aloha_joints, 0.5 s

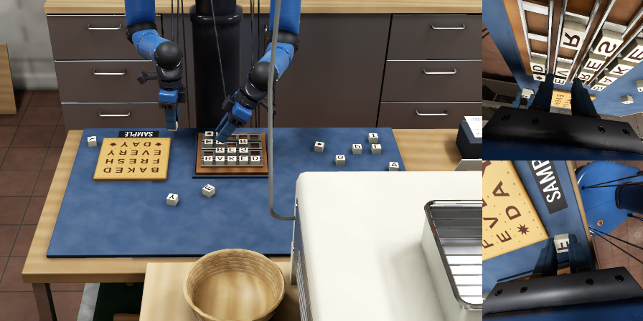R joints -20 -15 124 0 -109 -59, 321 -127 61, 0 0 -100, -98 18 0, 23. L joints -14 -2 109 31 -97 -70, 409 19 77, 0 -53 -85, 100 1 0, 32. Torso joints 771. Base. Camera 2104 35 1203, -81 2 -58, 2 100 1
[-0.237, -0.037, 1.897, 0.543, -1.696, -1.213, 0.34, -0.354, -0.256, 2.160, -0.002, -1.902, -1.038, 0.24, 0.771, 0.000, 0.000, 0.000]

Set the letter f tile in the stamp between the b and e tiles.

[-0.108, 0.032, 1.887, 0.405, -1.722, -1.062, 0.47, -0.380, -0.179, 2.165, -0.004, -1.990, -0.643, 0.00, 0.771, 0.000, 0.000, 0.000]
